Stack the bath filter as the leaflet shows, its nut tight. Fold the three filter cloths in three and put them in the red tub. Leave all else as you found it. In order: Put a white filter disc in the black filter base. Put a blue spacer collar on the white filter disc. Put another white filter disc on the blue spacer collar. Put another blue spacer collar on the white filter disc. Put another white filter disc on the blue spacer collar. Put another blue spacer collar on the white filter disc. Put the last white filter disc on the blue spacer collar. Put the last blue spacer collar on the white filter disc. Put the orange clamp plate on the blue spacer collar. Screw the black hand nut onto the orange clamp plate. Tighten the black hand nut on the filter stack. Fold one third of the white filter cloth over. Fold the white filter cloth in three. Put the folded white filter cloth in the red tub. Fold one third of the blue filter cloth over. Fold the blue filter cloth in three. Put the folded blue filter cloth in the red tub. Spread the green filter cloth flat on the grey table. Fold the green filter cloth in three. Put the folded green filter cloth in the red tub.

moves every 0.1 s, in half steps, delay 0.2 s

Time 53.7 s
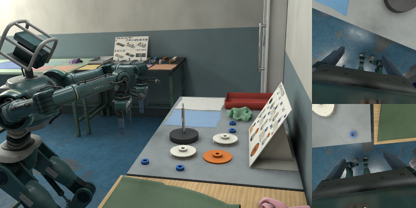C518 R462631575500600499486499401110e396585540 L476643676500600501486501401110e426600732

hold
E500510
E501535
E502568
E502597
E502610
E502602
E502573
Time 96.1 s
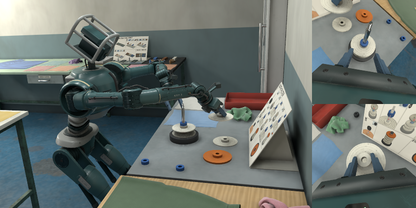C518 R572638632558572539556499417039e470598582 L519639664530570435409501459061e496607774

R472430510 L478474547
R460448513 L483480538
R447466518 L488488524
R438486523499500498500e466468466 L495494512
R430496525e464468466
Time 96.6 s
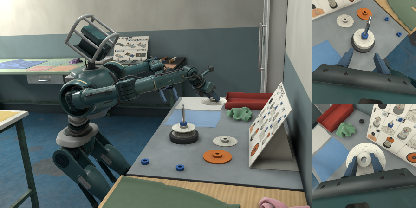C518 R563622635558572539556499417039e465588577 L513634675529571435409500459061e487605785

R426502526e465470470
R428502526
R428502526
R428502526
R430502525500500500500e472474487
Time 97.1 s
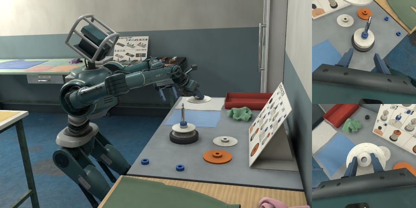C518 R546622641559571539556499417039e458581571 L513633676529571435409500459061e487605785

R436504523
R449508518
R466510511
R483510507
R493506504
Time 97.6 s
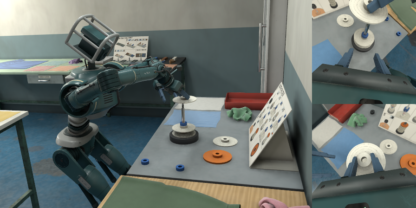C518 R529624647558571539556500417039e451576567 L513633676529571435409500459061e487605785

R498504501
hold
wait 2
R500500500
R499502498
R499506496
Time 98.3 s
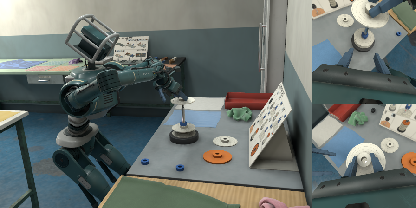C518 R528625647558571539556500417039e451576567 L513634676529571435409500459061e487605785

R500510494
R500516494
R499520496
R499522498
R499522498
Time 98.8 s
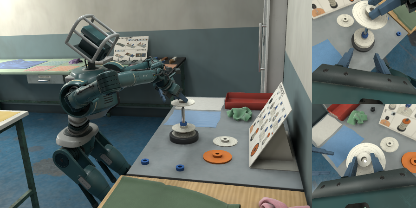C518 R528628646558571539556500417039e450577566 L513634676529571435409500459061e487605785

R500522500e503500503
R500522500e503500503
R500518500e504504501
R500518500
R500520500500502500500
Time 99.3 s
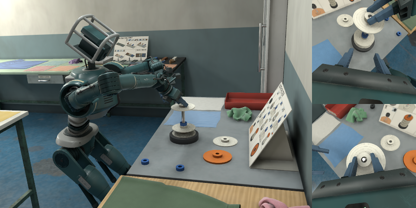C518 R528634646558571539556500417039e451579566 L513633676529571435409500459061e487605785

R500524500
R500530500
R499538498
R499542498
R499544498
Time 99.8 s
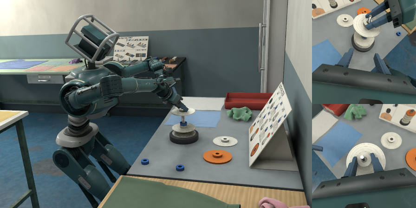C518 R528640646558571539556500417039e453581566 L513634676529571435409500459061e487605785

R500540500
R499536498
R499526498
R501520498e505506503
R501514498
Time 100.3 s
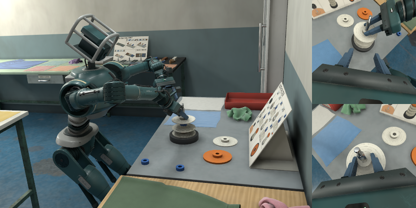C518 R528650646558571539556500417039e455587565 L513634676529571435409500459061e487605785

R501508498
R501504498
hold
hold
hold
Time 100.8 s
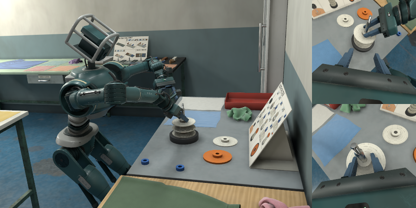C518 R528653646558571540556500417039e456589565 L513634676529571435409500459061e487605785

R501500498498500501523
hold
hold
hold
hold
hold
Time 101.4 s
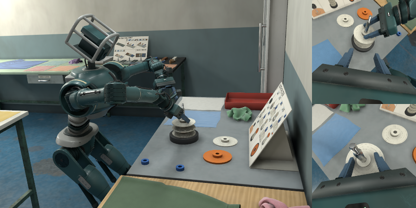C518 R528653645558572539556500417062e456588566 L513634676529571435409500459061e487605785

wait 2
R496494499
R490488494
R482480488
R477474485
R474468482
R474468480
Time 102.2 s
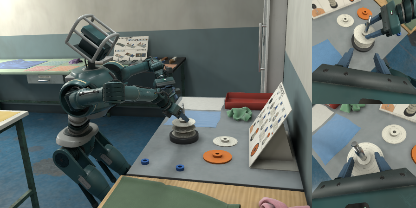C518 R525650644558572539556500417062e453586563 L513634676529571435409500459061e487605785

R481470470
R489476458e458486474
R502486439e457496472
R514494428e457506470
R521498418e461518471
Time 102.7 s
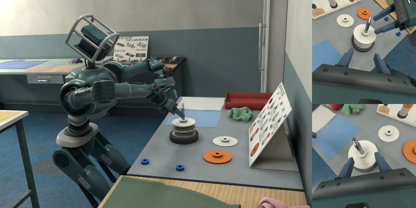C518 R521642636558571539556500417062e443583557 L513634676529571435409500459061e487605785

R523500415e464522473
R522502411e464524473
R516508413e465524476
R507516417
R497524420
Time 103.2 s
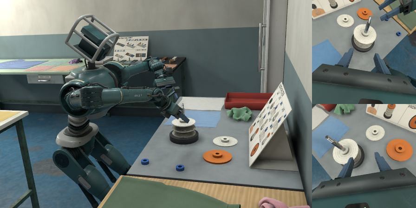C518 R526642614558571539556500417062e433589549 L513633676529571435409500459061e487605785

R488532418
R482538418
R481538420500498500500
R481536422
R481538420e464524489
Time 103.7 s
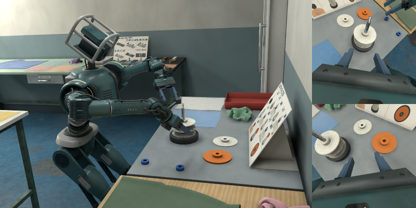C518 R524649595558571539556500417062e424597545 L513633676529571435409500459061e487605785

R481538422e469520492
R482540424e476520494
R484540432e478518496
R488538449
R494536469
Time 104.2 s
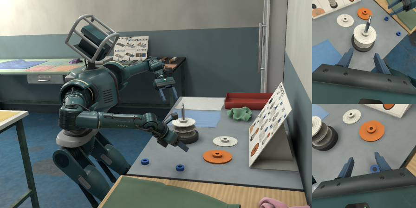C518 R519659575558571539556500417062e415603542 L513634676529571435409500459061e487605785

R498528486
R499520496
hold
hold
hold
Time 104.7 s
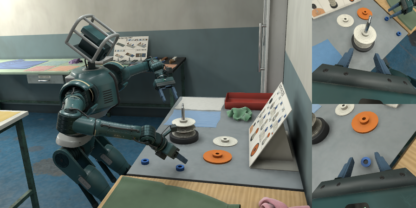C518 R517667567558572539556500417062e413607542 L513634676529571435409500459061e487605785

R500506500
R500512500
R502520499
R502524501
R501528502
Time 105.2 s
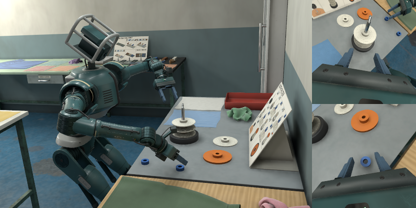C518 R517669567558572539556500417062e414607542 L513634676529571435409500459061e487605785

R500526500
R500522500
R502518499
R500512500
R500508500
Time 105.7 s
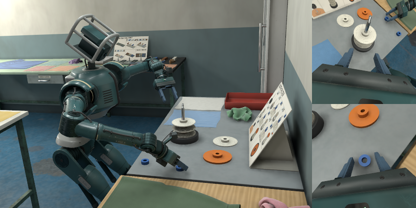C518 R517676567558572539556500417062e415609542 L513634676529571435409500459061e487605785

hold
hold
hold
R500500500500500500496
hold
R500500500500500500496
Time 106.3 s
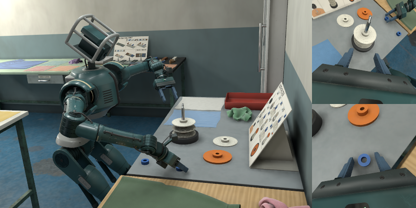C518 R517677567558572539556500417062e416610542 L513634676529571435409500459061e487605785

hold
R500500500500500500496
hold
R500500500500500500496
hold
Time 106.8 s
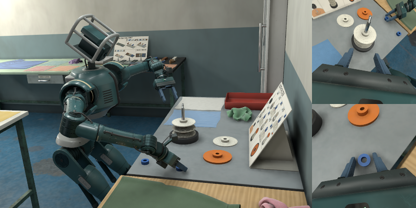C518 R518677567558572539556499417050e416610542 L513634676529571435409500459061e487605785

R500500500500500500496
hold
R500500500500500500496
hold
R500500500500500500496
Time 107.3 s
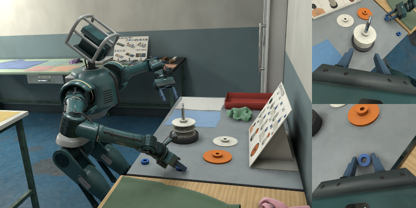C518 R518677567558572539556499417039e416610542 L513634676529571435409500459061e487605785

hold
R500500500500500500496
hold
R500500500500500500496
hold
hold
R500500500500500500505
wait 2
R500494500
R500488500
R501476502
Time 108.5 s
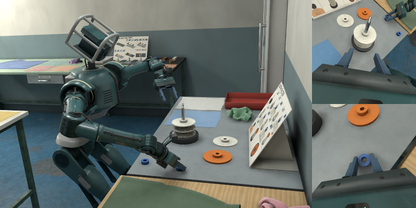C518 R518677567558572539556499417035e415610542 L513634676529571435409500459061e487605785

R500464506
R502448514
R502440524e496472501
R505430534
R505426542
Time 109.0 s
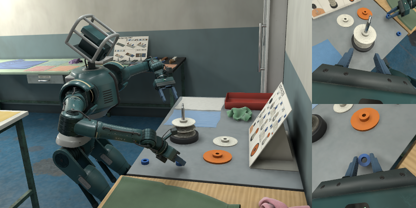C518 R518669569558572539556499417035e414608542 L513634676529571435409500459061e487605785

R504424546
R504420546
R506422546
R506422546
R506422546e512464507
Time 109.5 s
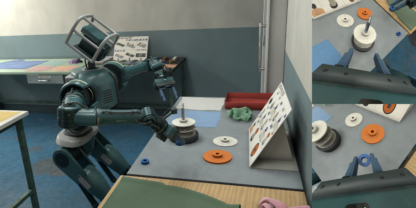C518 R519650579558571539556500417035e414601542 L513634676529571435409500459061e487605785

R504422546
R505428548
R506436552
R507452558
R509470566
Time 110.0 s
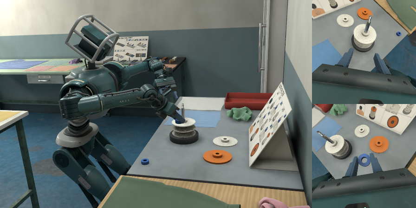C518 R521628592558571539556500417035e419591545 L513634676529571435409500459061e487605785

R511488572e536470519
R510498576e537466523
R511502578
R511502580
R511502580
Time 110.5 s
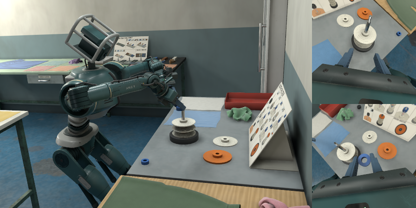C518 R523623610558572539556500417035e429583550 L513634676529571435409500459061e487605785

R511502578
R511502578e546470539
R511502578
R510502576
R509504572
